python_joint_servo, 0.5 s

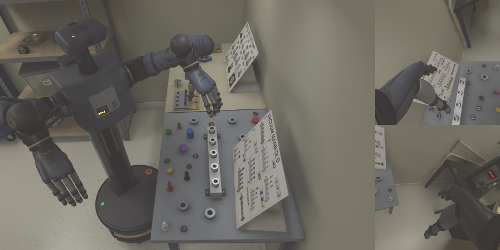R joints -18 136 37 96 114 -63 34, 539 -290 433, 0 0 -100, 100 0 0, 96, tips 15 -12 123, 21 106 124, 4 106 125, -13 107 122, -28 104 102. L joints 115 45 -76 98 83 -97 52, 542 194 427, 0 0 -100, -100 0 0, 96, tips 15 12 123, 21 -106 124, 4 -106 125, -13 -107 122, -28 -104 102. Torso joints 713. Base. Camera 1108 -299 1062, -57 43 -69, 65 76 -7
right.servo_j([-0.312, 2.365, 0.646, 1.683, 1.991, -1.100, 0.602])
right.gripper.move(0.096)
right.move_thumb(0.015, -0.012, 0.123)
right.move_index(0.021, 0.106, 0.124)
right.move_middle(0.004, 0.106, 0.125)
right.move_ring(-0.013, 0.107, 0.122)
right.move_little(-0.028, 0.104, 0.102)
left.servo_j([2.015, 0.777, -1.333, 1.716, 1.442, -1.686, 0.915])
left.gripper.move(0.096)
left.move_thumb(0.015, 0.012, 0.123)
left.move_index(0.021, -0.106, 0.124)
left.move_middle(0.004, -0.106, 0.125)
left.move_ring(-0.013, -0.107, 0.122)
left.move_little(-0.028, -0.104, 0.102)
torso.move(0.713)
base.move(0.000, 0.000, 0.000)

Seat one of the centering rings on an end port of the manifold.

right.servo_j([-0.311, 2.367, 0.646, 1.684, 1.991, -1.099, 0.604])
left.servo_j([2.016, 0.781, -1.331, 1.720, 1.444, -1.687, 0.915])
base.move(0.000, 0.000, 0.283)
